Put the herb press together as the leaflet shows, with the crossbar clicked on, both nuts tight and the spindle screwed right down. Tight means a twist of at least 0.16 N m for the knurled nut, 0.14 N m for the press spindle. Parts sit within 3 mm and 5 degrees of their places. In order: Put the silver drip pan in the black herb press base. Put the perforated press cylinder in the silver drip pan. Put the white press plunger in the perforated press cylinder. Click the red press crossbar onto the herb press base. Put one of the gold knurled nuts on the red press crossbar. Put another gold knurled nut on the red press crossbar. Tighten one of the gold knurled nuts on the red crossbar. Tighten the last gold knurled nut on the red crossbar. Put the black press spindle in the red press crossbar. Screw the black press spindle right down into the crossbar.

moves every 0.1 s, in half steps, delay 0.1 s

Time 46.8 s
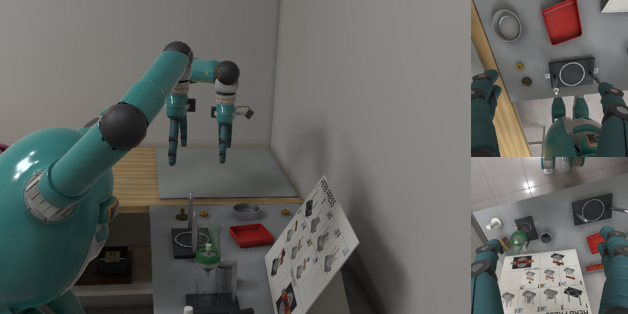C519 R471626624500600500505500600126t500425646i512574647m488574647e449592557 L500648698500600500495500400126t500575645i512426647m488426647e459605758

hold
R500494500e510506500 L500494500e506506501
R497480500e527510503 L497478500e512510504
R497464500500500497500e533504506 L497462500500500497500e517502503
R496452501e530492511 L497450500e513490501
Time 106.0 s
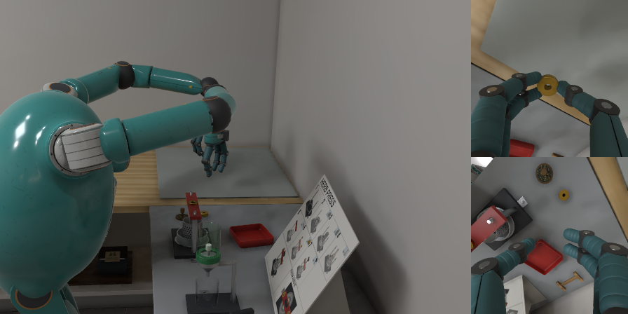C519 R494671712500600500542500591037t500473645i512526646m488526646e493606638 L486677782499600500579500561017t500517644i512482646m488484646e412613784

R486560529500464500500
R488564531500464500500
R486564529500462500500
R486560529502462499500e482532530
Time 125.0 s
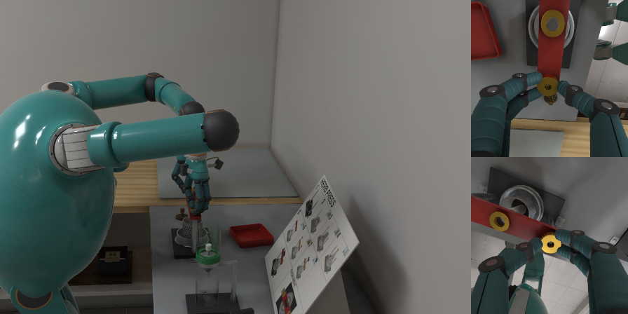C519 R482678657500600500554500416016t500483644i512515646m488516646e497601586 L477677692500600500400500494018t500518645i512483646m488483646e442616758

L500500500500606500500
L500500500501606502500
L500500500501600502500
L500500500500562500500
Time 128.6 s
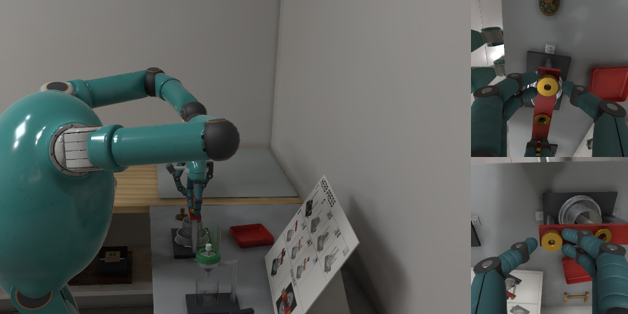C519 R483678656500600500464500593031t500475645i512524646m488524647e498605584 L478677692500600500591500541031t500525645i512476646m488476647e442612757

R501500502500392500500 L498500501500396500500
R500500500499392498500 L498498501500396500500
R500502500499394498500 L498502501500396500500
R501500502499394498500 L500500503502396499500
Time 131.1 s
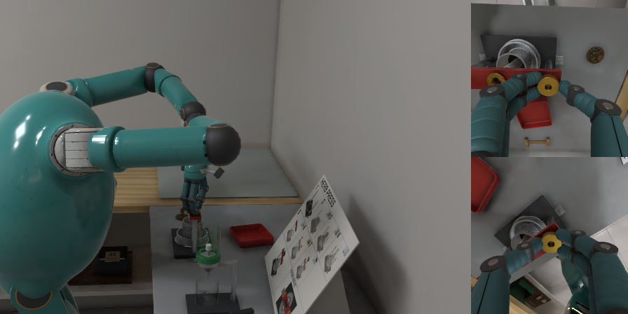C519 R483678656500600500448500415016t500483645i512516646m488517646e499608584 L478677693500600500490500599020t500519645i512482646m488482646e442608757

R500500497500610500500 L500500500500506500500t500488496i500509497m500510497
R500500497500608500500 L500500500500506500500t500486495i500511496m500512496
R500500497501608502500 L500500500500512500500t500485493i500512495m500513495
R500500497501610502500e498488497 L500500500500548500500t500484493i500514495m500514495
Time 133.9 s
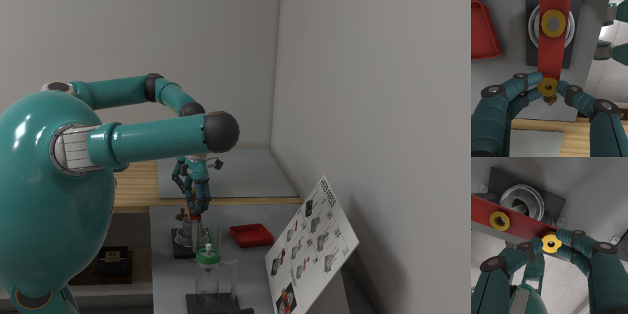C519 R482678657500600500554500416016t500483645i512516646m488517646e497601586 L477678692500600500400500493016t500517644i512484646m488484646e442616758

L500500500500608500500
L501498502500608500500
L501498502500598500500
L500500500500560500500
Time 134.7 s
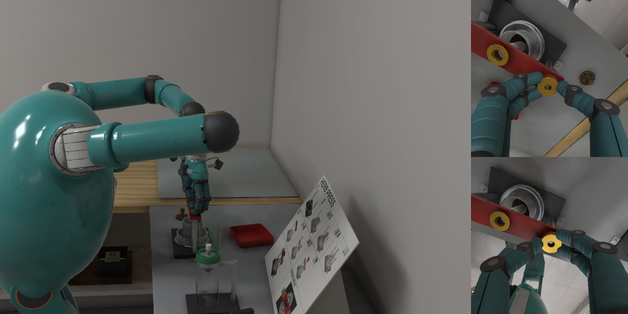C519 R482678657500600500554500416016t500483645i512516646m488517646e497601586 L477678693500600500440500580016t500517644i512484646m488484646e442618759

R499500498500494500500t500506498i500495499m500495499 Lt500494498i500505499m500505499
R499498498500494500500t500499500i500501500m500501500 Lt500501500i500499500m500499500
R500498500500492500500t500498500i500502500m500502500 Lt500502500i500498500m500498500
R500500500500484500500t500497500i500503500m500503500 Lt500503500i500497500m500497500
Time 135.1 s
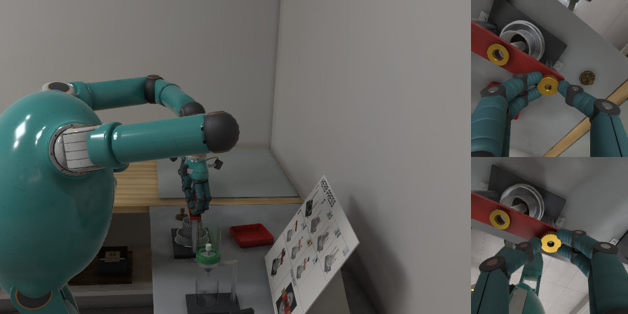C519 R482678656500600500558500418020t500481645i512518646m488518647e497601586 L477678693500600500439500579020t500519645i512482646m488482646e442618759

R500500500500468500500t500497500i500504500m500504500 Lt500503500i500496500m500496500
R499500498500438500500t500495500i500506500m500505500e498496501 Lt500503500
R499500498499408498500
R499498498499396498500i500503500 L500498500500498500500t500502500i500498500m500498500
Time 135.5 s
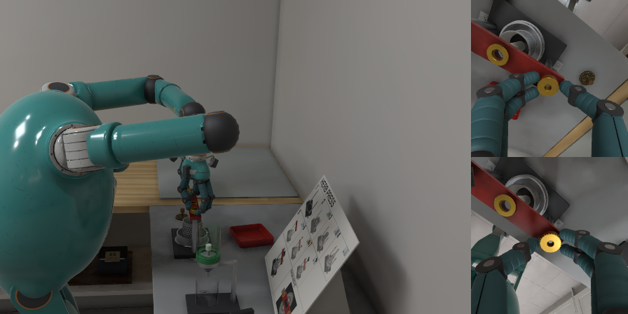C519 R482678656500600500588500452030t500476645i512523646m488523647e497601586 L477678693500600500439500579027t500522645i512478646m488478646e442618759

R499500498500394500500 L500500500500496500500i500498500
R502500499500394500500 L500500500500494500500t500502500
R500500497499394498500e500504497 L500500500500492500500m500499500
R502500499499392498500 L500500500500484500500i500499500
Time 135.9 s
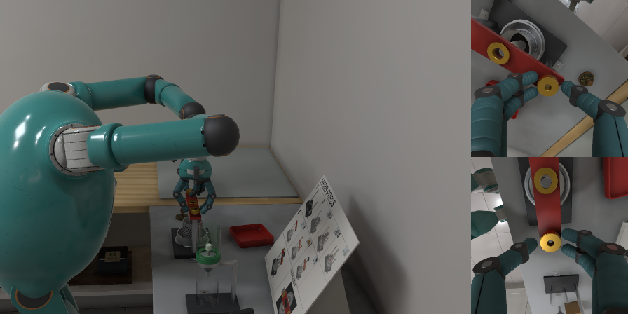C519 R482678656500600500595500531032t500475645i512524646m488524647e498603585 L477678693500600500436500577030t500524645i512477646m488477646e442618759

R502500499500392500500 L500498500500470500500
R502500499500394500500e499500498 L499500498500438500500e500490497
R502500499499394498500 L499500498500408500500
R502500499499392498500 L499498498500396500500
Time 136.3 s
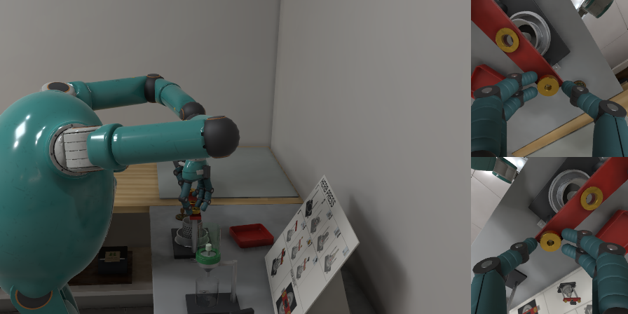C519 R482678656500600500543499590032t500475645i512524646m488524647e497604584 L477677692500600500409500541031t500525645i512476647m488476646e442617758

R500502500498392501500 L499500498500394500500
R501500502500394500500 L500500497500394500500
R503498500500394500500e500500500 L500500497500394500500
R502500499499394498500 L502500499500392500500
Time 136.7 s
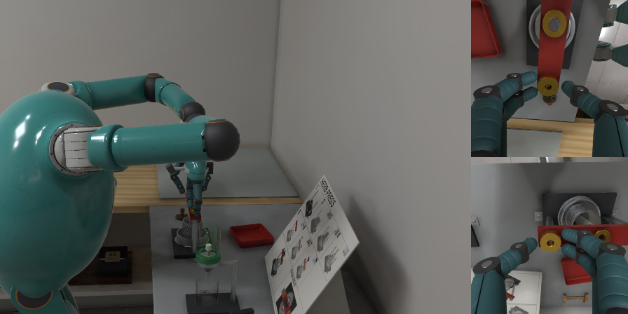C519 R483678656500600500473499596032t500475645i512524646m488524647e498606584 L477678692500600500404500472031t500525645i512476647m488476646e442616758

R500500500499394498500 L502500499500392500500e500490497
R501500502499392498500 L502500499502394499500
R501500502500392500500 L502498499502394499500
R501500502500394500500e501502502 L502500499500392500500
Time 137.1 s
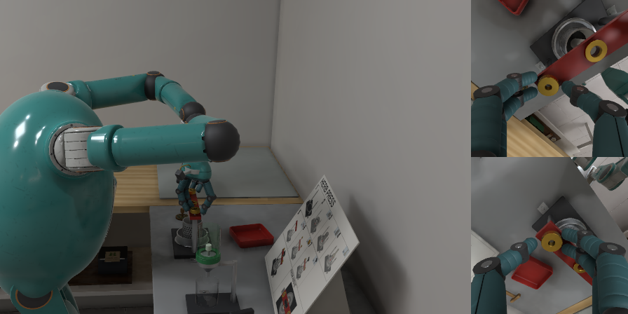C519 R483678656500600500407500537032t500475645i512524646m488524647e498607584 L477678692500600500464500407031t500525645i512476647m488476646e442615757

R501498502499394498500 L503500500500392500500
R500500503499392498500 L501500502500394500500
R498500501500392500500 L501498502500394500500
R498500501500394500500e500502500 L501500502500392500500e499488498
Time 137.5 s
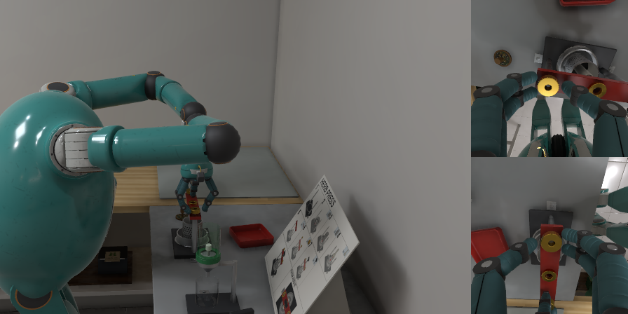C519 R483678656500600500406500467032t500475645i512524646m488524647e498607584 L478677692500600500534500406031t500525645i512476647m488476646e443615757

R498500501500394500500 L501500502502392499500
R498500501499394498500 L501500502502394499500
R500500500499400498500 L500502500500394500500
R500500500500438500500 L501500502500394500500
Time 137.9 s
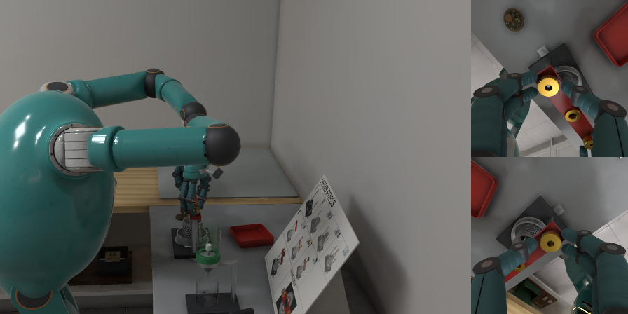C519 R483678656500600500467500406032t500475645i512524646m488524647e499609585 L478678692500600500595500470031t500525645i512476647m488476646e442613757

L501500502500394500500
R500500500500498500500 L501500502500392500500
L500500503500392500500e497486500
L498500501500394500500
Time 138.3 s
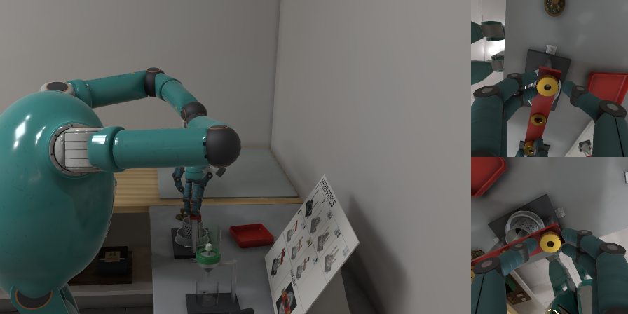C519 R483678656500600500475500403032t500475645i512524646m488524647e499609584 L478678693500600500592500540031t500525645i512476647m488476646e442612757

L498498501502394499500
L498500501500394500500
L498500501500400500500
L498500501500438500500
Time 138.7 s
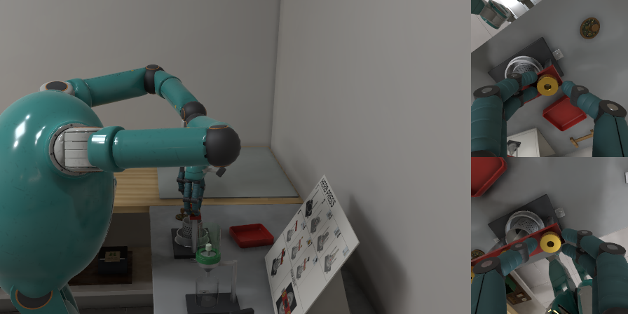C519 R483678656500600500475500403032t500475645i512524646m488524647e498609585 L478677693500600500526500597031t500525645i512476647m488476646e442609757

L500500500500478500500
hold
hold
R500500500500502500500t500504500i500496500m500496500 Lt500497500i500504500m500504500
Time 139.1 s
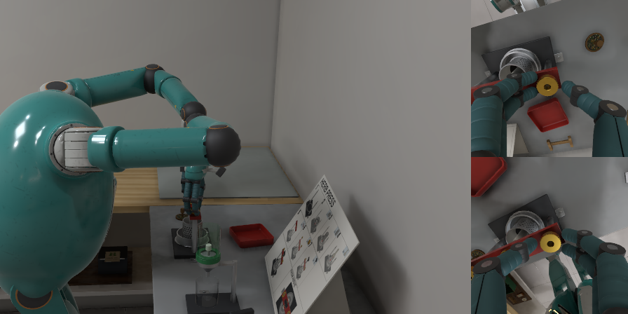C519 R483678656500600500475500403032t500475645i512524646m488524647e498609585 L478677693500600500516500599031t500525645i512476647m488476646e442609757

R500500500500504500500t500508500i500493500m500493500 Lt500490500i500510500m500510500
R500500500500504500500t500506498i500495499m500495499 Lt500495499i500505499m500504499
R500500500500504500500t500502500i500498500m500498500 Lt500499501i500502500m500499500
R500500500500506500500t500499500i500496500m500495500 Lt500497499i500504499m500504499
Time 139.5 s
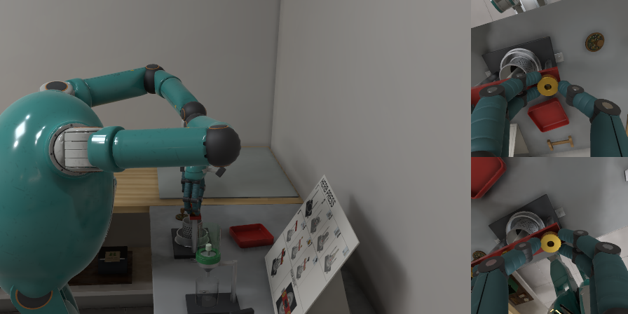C519 R483678656500600500472500404022t500480645i512519646m488519646e498609585 L478677693500600500517500599022t500520645i512481646m488480646e442609757

R500500500500512500500t500499501m500496501 Lt500486495i500512496m500512496
R500500500500548500500i500500501m500499500e500490500 Lt500482493i500515495m500516495
R501500502500588500500t500511496i500494497m500494497
R501500502500606500500t500521491i500487495m500486494 L500498500500502500500
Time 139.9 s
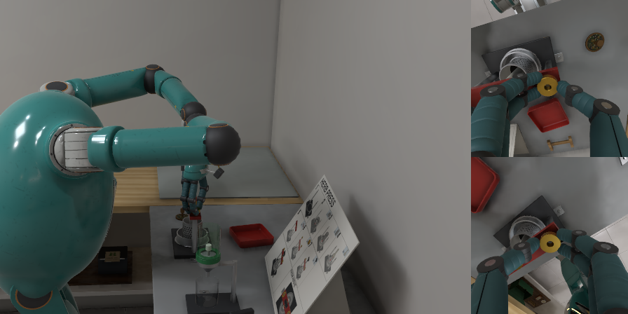C519 R483678656500600500448500415022t500479646i512518647m488518647e498608585 L478678693499600500517500599017t500517645i512483646m488483646e442609757

R503500500503608500500t500524488i500482492m500480491 L500498500500504500500
R502498499503608500500t500522490e497492495 L500498500500506500500
R500498497500610500500i500482492m500479491 L500498500500506500500
R500498500500610500500i500482493 L500500500500506500500
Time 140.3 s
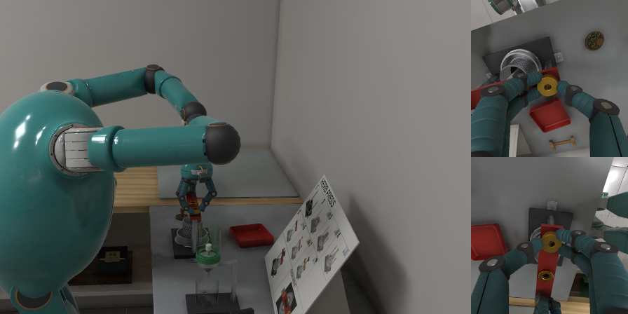C519 R483678656500600500400500491016t500483644i512516646m488518646e498607584 L478678693499600500520500598017t500517645i512483646m488483646e442609757

R500498500500608500500e498492501 L500500500500512500500
R500498500501608502500m500480492 L500498500500548500500
R500498500501610502500 L502500499500588500500
R500498500500610500500e500492500 L502500499500606500500
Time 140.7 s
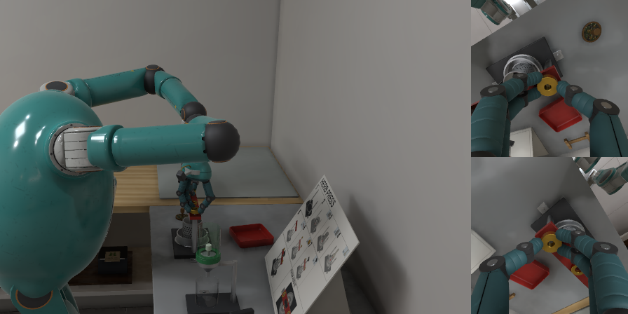C519 R483679656500600500419500559016t500483644i512516646m488517646e498606584 L478678693500600500545500589017t500517645i512483646m488483646e442610757

R500498500500608500500 L502498499500608500500
R500498500500610500500 L500498500500608500500
R500498500500610500500e499488498 L500500497500610500500
R500498500500608500500 L499500498500610500500
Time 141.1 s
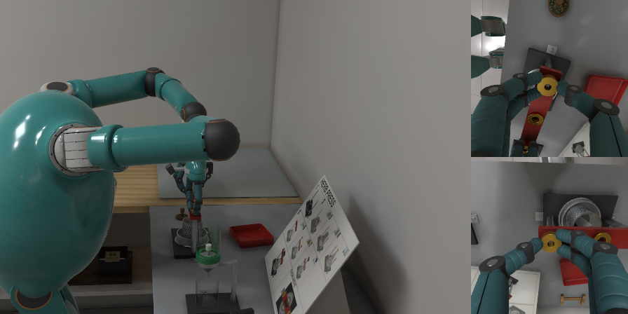C519 R482679656500600500500500600016t500483644i512516646m488517646e498605585 L478678692500600500599500517017t500517645i512483646m488483646e442612757

R500498500501608502500 L499498498498608501500t500483493i500514495m500514495
R500498500501610502500 L499500498500608500500t500484493i500513495m500513495
R500498500500610500500 L499500498500610500500
R500498500500610500500e498488504 L499498498500610500500e502498499
